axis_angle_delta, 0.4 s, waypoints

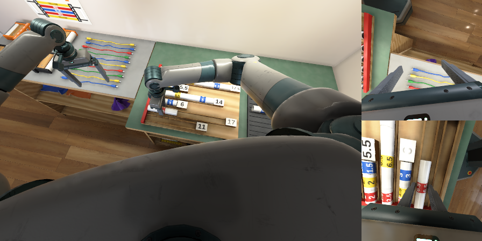R 476 15 841, 0 0 -100, -92 39 0, 42. L 649 330 947, 0 0 -100, 0 100 0, 128. Base. Head -12 68. Camera 113 -10 1533, 37 -8 -93, -21 -98 0

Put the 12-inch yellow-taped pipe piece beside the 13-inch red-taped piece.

right position: -1.1 -6.5 5.1; rotation: 0.19 -0.28 0.94 0.3
left position: 0.0 0.0 0.0; rotation: 0.99 -0.11 0.01 0.1
base: 0.0 0.0 0.0
head: 0.2 0.0
